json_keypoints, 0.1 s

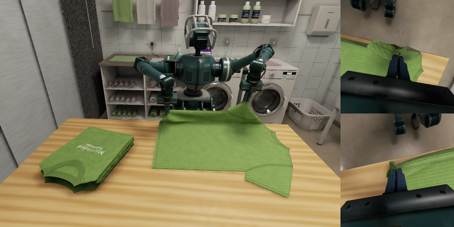R 485 -205 93, -32 0 -95, 0 100 1, 2. L 466 257 172, -23 0 -97, 0 100 0, 4. Base. Camera 1530 -165 621, -89 -2 -46, -3 100 2
{"right": {"points": [523.8, -205.2, 206.5, 485.0, -215.8, 92.9, 485.0, -193.3, 93.0]}, "left": {"points": [493.6, 256.4, 288.7, 466.4, 268.9, 171.9, 466.3, 245.1, 171.8]}, "base": [0.0, 0.0, 0.000]}

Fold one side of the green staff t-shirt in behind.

{"right": {"points": [534.7, -204.3, 205.4, 493.1, -214.2, 92.8, 493.0, -194.2, 92.9]}, "left": {"points": [512.4, 256.2, 290.3, 483.7, 266.6, 173.8, 483.6, 246.6, 173.8]}}
